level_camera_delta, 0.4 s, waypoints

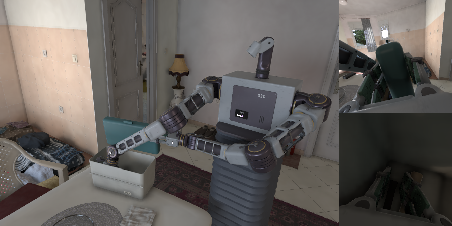R -364 883 1154, -38 92 7, 36 8 93, 31. L -67 600 1202, -95 -3 32, 32 -17 93, 54. Camera 1612, 1 36 93, 100 -3 0

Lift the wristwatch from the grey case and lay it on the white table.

R500508500500500500481 L498508502498500497490
